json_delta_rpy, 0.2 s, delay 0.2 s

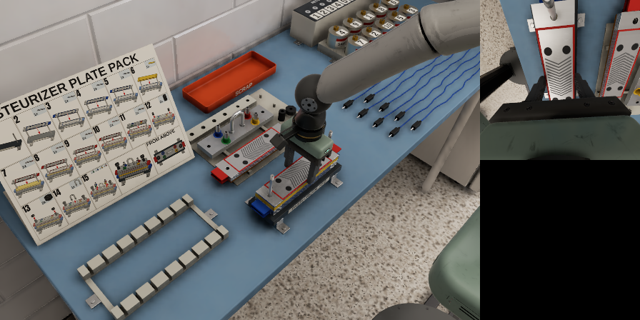R 475 217 945, 0 -1 -100, 100 0 0, 57. Base. Camera 95 825 1724, 47 -50 -73, -70 -71 4

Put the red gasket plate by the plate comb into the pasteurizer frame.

{"arm": {"position": {"x": -0.1, "y": 0.0, "z": -0.3}, "grip": 0.62}}
